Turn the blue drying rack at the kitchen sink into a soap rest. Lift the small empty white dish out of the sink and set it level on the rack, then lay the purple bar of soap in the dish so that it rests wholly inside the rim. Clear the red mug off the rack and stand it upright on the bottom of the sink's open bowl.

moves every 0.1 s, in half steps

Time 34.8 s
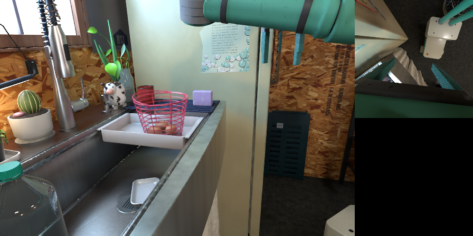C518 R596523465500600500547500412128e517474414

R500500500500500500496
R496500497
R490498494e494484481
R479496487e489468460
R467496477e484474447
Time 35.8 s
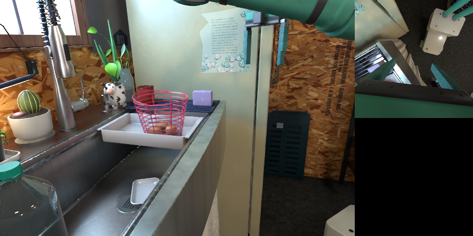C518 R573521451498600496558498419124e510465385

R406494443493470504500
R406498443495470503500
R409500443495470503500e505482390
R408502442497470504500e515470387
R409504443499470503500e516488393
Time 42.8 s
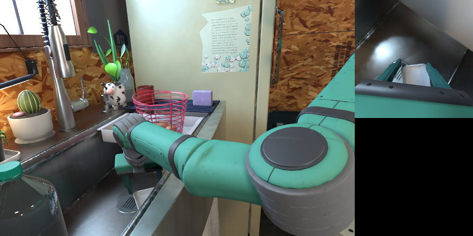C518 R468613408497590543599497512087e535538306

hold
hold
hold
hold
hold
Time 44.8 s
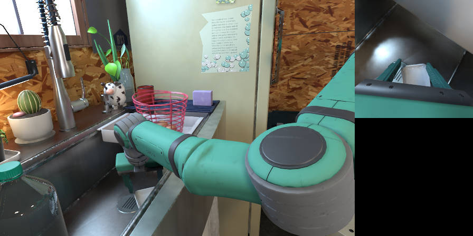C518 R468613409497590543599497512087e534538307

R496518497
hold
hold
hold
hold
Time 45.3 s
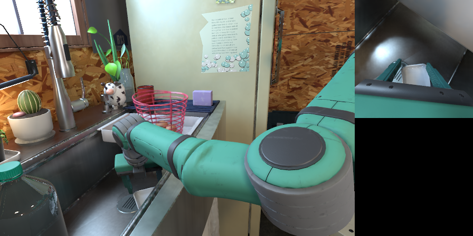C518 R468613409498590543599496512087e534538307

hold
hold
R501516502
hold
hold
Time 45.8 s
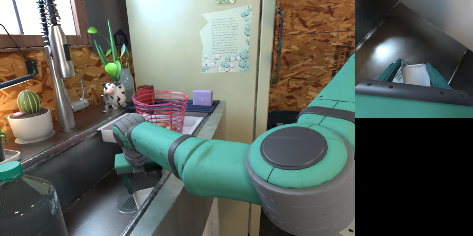C518 R468613408497590543599497512087e534538306

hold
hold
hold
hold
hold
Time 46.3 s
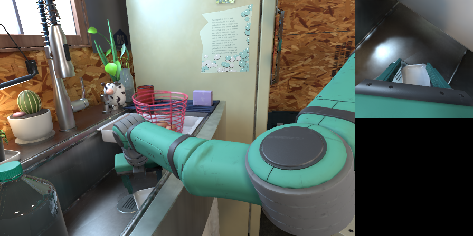C518 R468613408497590543599497512087e534538306

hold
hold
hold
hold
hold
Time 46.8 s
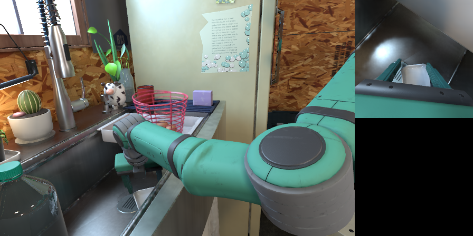C518 R468613409497590543599497512087e534538307

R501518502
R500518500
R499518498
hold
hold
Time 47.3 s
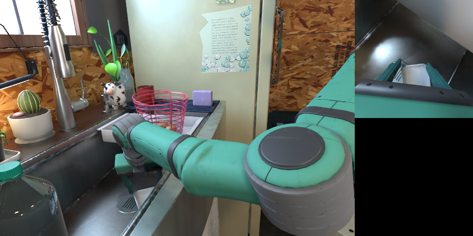C518 R468613409498590543599496512087e534539307

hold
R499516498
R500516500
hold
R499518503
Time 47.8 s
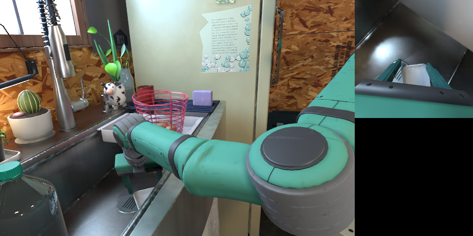C518 R468613408497590543599497512087e535538306

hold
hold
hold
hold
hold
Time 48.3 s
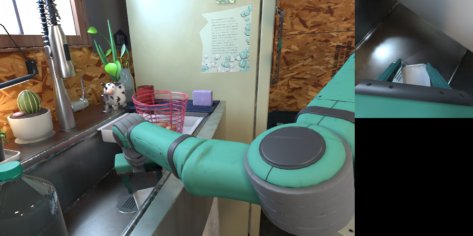C518 R468613409498590543599497512087e534538307

hold
R500506500497500506510
R500496500
R499484498
R498476497498498505523
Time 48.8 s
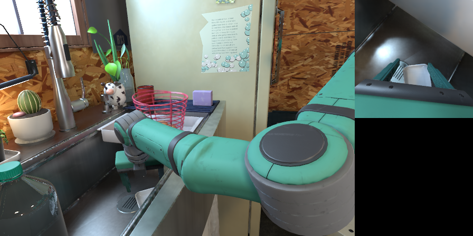C518 R468611408496591542599499512110e534537306

R498472485499496503500
R500476470500494500500
R500484459500490500500
R501492461500490500500
R501498472500494500500
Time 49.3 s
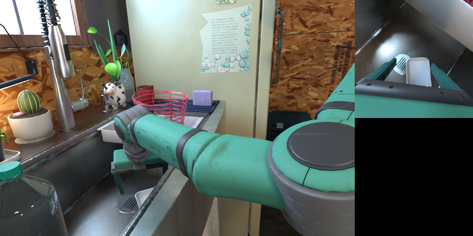C518 R468606400492591542598500519120e538535299

R500500491500498500500
R500500500
hold
R502500499
R507504496497498499500
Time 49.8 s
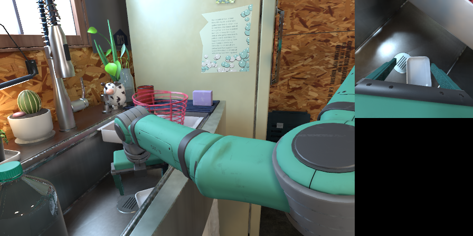C518 R468606399492591541598500520120e539535299

R514508492492494498500
R522510486484488495500
R527512478476484493500
R525514475473482492500
R520516475476482493500
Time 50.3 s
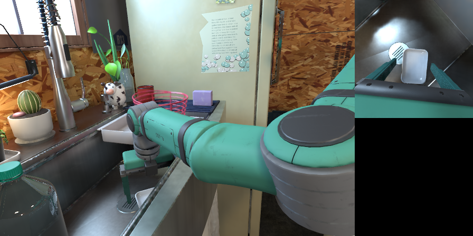C518 R474610394492597523595500533120e536530299

R512520484484488495500
R506524494491494496500
R501524497
R502520499
R500512500
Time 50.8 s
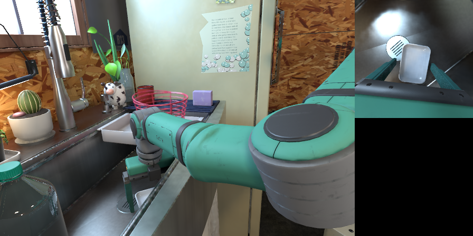C518 R475615393494598517593500537120e534530302

R500504500
hold
R500500500498500501460
R500500500498500501460
R500498500500500500469
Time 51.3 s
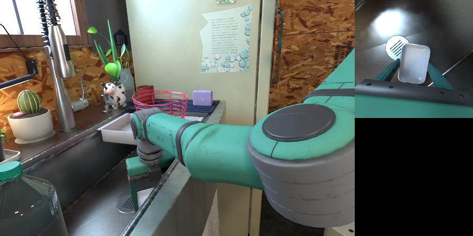C518 R475616393493599516593500537095e534530302

Re503508501
hold
hold
hold
hold
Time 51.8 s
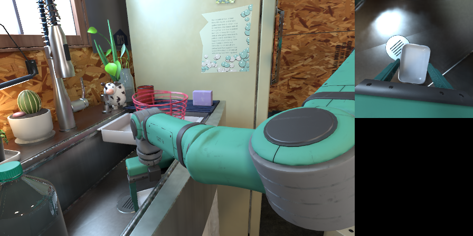C518 R475616393494599516593500537095e534531302

hold
hold
hold
R500486500
R498472501
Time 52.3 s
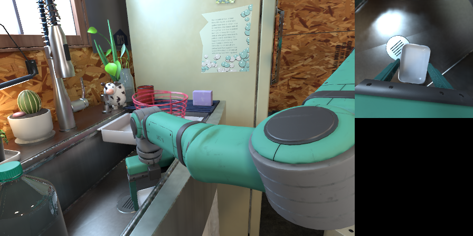C518 R475614393493598516593500537095e534531302

R492456498500498500500
R484440495500496500500
R475420491500490500500
R467406491500482500500
R464400493500474500500
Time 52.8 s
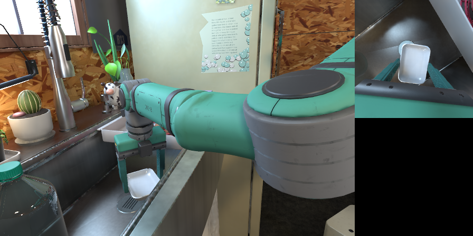C518 R470597391492598515590500544095e531521301

R465402494500468500500
R468406495500466500500
R471408498500464500500
R473408501500462500500
R475410505500464500500e482456517
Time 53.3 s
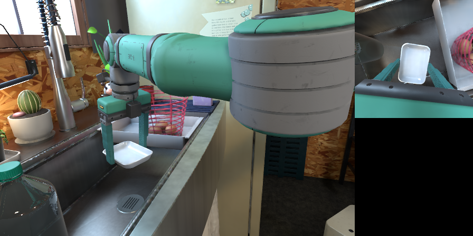C518 R461569390487599512568500573095e526506303

R477410508500464500500
R480410513500464500500
R485408518500464500500
R490410526500464500500
R493414533500462500500
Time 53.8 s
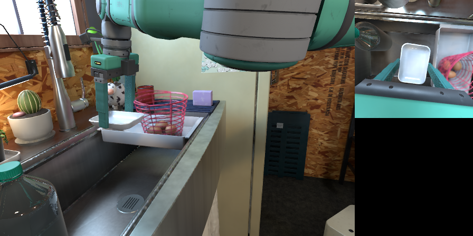C518 R457544396485599507539500592095e521492310

R500418541500464500500
R506422547499464503500
R512428558498464501500
R518438565500464500500e476460564
R524448571500464500500
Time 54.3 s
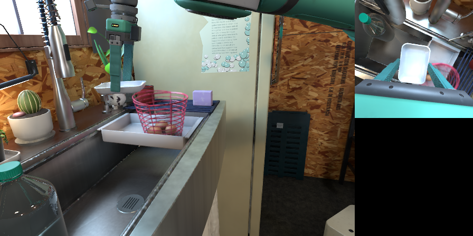C518 R460525411483599501504500600095e514478324

R529458576500462500500e484446566
R530466579500462500500e491432569
R533474580500464500500e492448571
R535480583501464502500
R536488585501464502500
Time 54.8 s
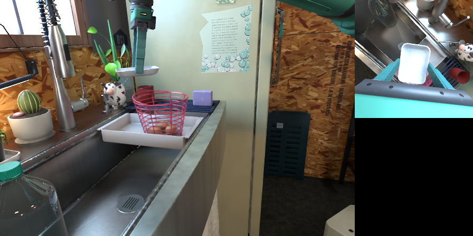C518 R469518433483598494469500595095e511465344

R538494584502464499500
R538500584502464499500
R538506584500464500500
R538512584500464500500
R537518582500464500500
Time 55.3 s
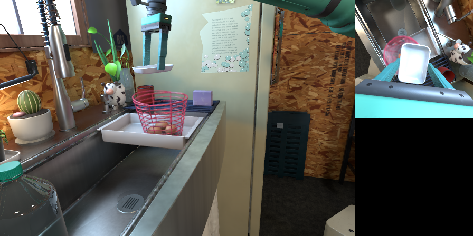C518 R479520456487599489439500579095e509462368

R536522581501462502500
R534528582501462502500
R532536578500464500500
R532544574502464499500
R530554570502466499500
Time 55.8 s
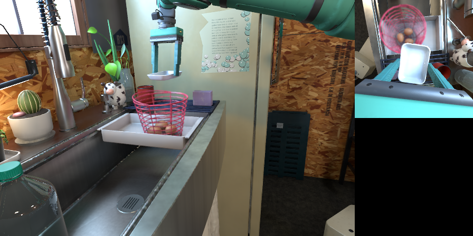C518 R488530477491599485415500553095e511466391

R528566567500468500500e508546571
R522578556500474500500
R516580541501480502500
R509574525501488502500
R506562515
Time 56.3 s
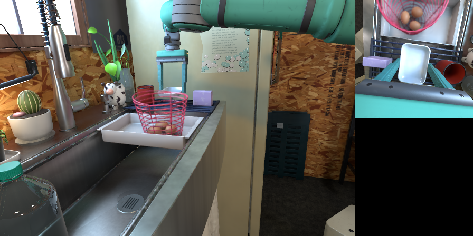C518 R493551489494598483406500535095e512479405

R503542505500498500500
R500524500
R499510498
R500502500
hold
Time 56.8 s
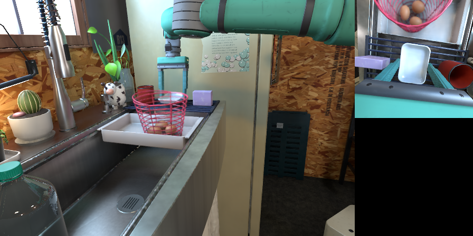C518 R493556490494598483406500535095e512482406

hold
R500502504
R500506509
R501512511
R500512509
